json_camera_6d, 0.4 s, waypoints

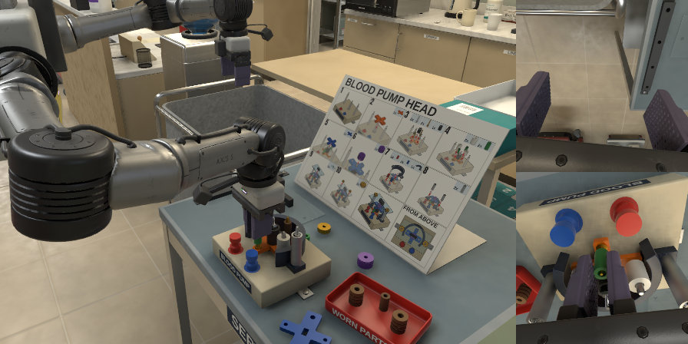R 0 101 784, 1 88 48, -53 -40 75, 13. L -59 -252 1114, 1 88 48, 38 44 -81, 94. Base. Camera 563, -1 -88 -48
{"right": {"position": [0.000, 0.101, 0.784], "rotation": [-0.847, 0.263, -0.462, -0.531, -0.401, 0.746], "gripper": 0.013}, "left": {"position": [-0.059, -0.252, 1.114], "rotation": [0.923, -0.191, 0.334, 0.384, 0.440, -0.811], "gripper": 0.094}, "base": [0.000, 0.000, 0.000]}

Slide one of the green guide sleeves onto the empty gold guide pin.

{"right": {"position": [0.000, 0.110, 0.788], "rotation": [-0.847, 0.265, -0.461, -0.531, -0.401, 0.747], "gripper": 0.000}, "left": {"position": [-0.059, -0.252, 1.114], "rotation": [0.923, -0.191, 0.334, 0.385, 0.440, -0.811], "gripper": 0.094}, "base": [0.000, 0.000, 0.000]}
